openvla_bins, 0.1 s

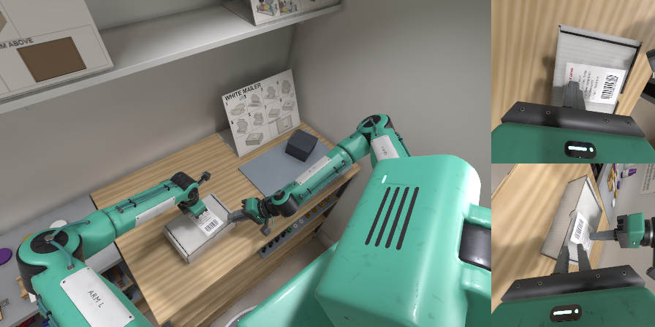R -45 196 965, -83 33 45, -55 -53 -64, 17. L -180 181 994, 5 54 84, 68 60 -42, 0. Base. Camera 1799, 8 -63 -77

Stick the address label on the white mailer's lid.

139 117 126 128 128 128 132 131 125 122 128 128 128 65 128 128 128
